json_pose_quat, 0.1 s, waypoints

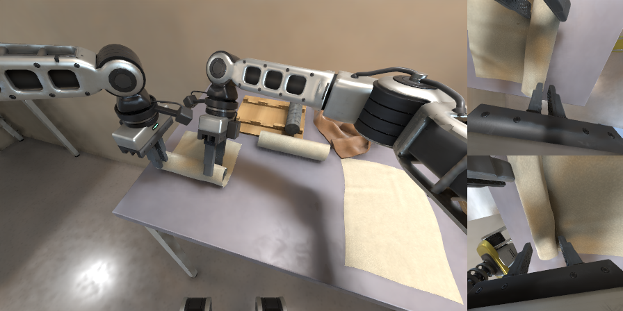R 401 46 40, -46 15 -87, 83 -28 -49, 53. L 408 170 54, 0 0 -100, -95 32 1, 12. Base. Head 0 49. Camera 118 0 398, 66 0 -75, 0 -100 0
{"right": {"position": [0.401, 0.046, 0.040], "rotation": [0.203, -0.785, -0.567, 0.148], "gripper": 0.053}, "left": {"position": [0.408, 0.170, 0.054], "rotation": [0.001, 0.583, -0.813, -0.003], "gripper": 0.012}, "base": [0.000, 0.000, 0.000], "head": [-0.002, 0.850]}

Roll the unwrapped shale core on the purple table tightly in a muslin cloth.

{"right": {"position": [0.405, 0.045, 0.051], "rotation": [0.166, -0.793, -0.573, 0.119], "gripper": 0.052}, "left": {"position": [0.407, 0.171, 0.053], "rotation": [0.005, 0.583, -0.813, -0.007]}, "head": [-0.007, 0.849]}
